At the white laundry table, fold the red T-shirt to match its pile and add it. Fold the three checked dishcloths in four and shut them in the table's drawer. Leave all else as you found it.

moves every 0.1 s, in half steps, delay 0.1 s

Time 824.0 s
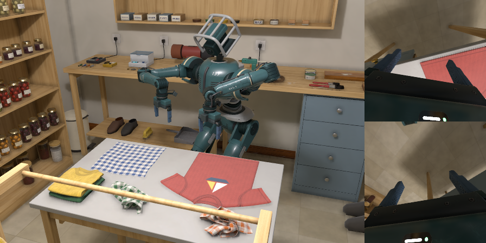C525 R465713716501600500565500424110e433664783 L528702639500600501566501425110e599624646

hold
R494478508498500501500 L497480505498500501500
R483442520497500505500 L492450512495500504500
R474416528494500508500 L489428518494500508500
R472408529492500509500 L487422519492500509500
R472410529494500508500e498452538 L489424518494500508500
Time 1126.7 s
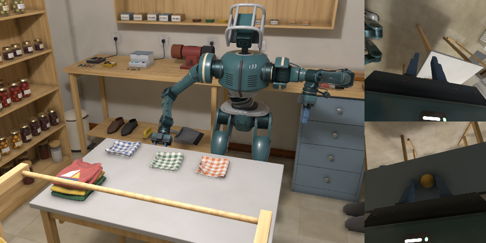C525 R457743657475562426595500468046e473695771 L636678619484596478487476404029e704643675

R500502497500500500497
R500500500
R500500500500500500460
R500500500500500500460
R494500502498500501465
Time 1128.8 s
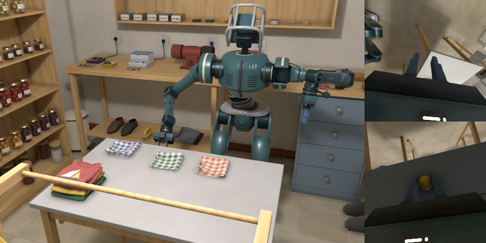C525 R461744663476561425595499468032e475695778 L636678618484596478487476404029e704643675

R503500521
R509500529
R514500541
R516500547
R518500555
R519502560
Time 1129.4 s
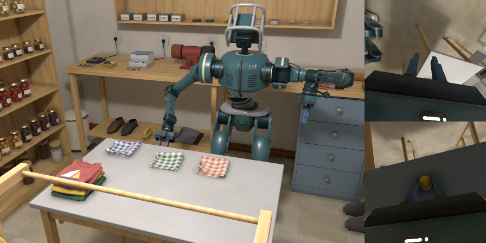C525 R463744669475561425595499468032e477693785 L636678618484596478487476404029e704643675

R520502564
R520502564
R522502566
R520502567504500502500e527472553
R521502568e528470552
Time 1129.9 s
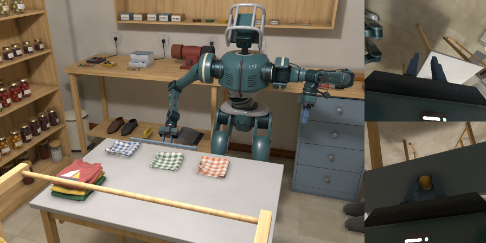C525 R468743682475561424595499468032e484689797 L636678618484596478487476404029e704643675

R520502567e531470552
R520502564e534470550
R519502563e536470545
R518502561e536470543
R518502558e535470541
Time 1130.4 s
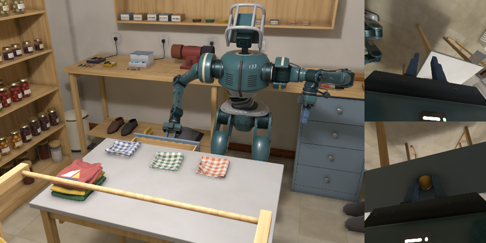C525 R473743696475561424595499468032e493683809 L636678618484596478487476404029e704643675

R517504554e531472534
R515504548e527474529
R511504541e524478525
R509504535e518480519
hold
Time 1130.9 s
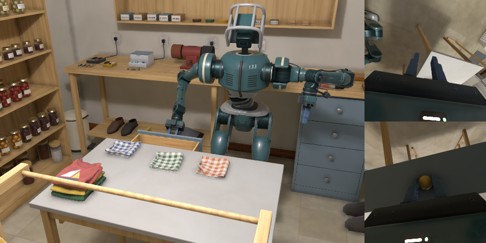C525 R476743705475561424595499468032e499678814 L636678619484596478487476404029e704643675

hold
hold
R501504510504500502518
R501504507504500502520
R501500507
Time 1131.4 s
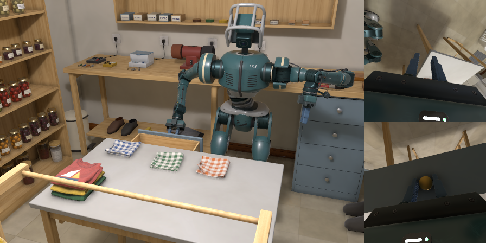C525 R476744707475561425595500468043e499678815 L636678619484596478487476404029e704643675

R501494507
R501482510504500499500
R498468510509502498500e512486514
R493458511513502497500e539504514
R489450512515500496500e537506513
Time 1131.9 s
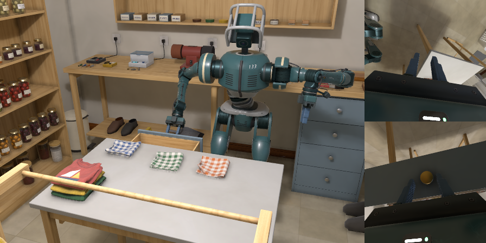C525 R476738709475566429594500467052e502675817 L636678619484596478487476404029e704643675

R471446512518498493497e504498502
R454446513522500492500e474490494
R445446510523500491497e456492485
R444448505523500491496e451504476
R452450496522500492500e446516464
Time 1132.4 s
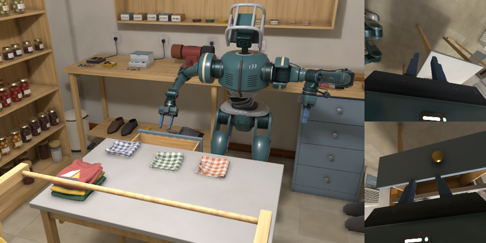C525 R465723712481580443595500468045e496674815 L636678619484596478487476404029e704643675

R463452487522500492500e440526451
R468454478523500491500e427526436
R467454468525502492496e413512422
R465454456525500492500e399478415
R466456448525500492500
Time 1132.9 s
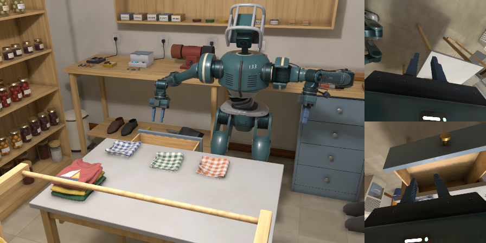C525 R454709703488593465595500469041e475677798 L636678619484596478487476404029e704643675

R469460445523500491500
R473464447520500493500
R480470452516500494500
R486480462513500497500
R492490478
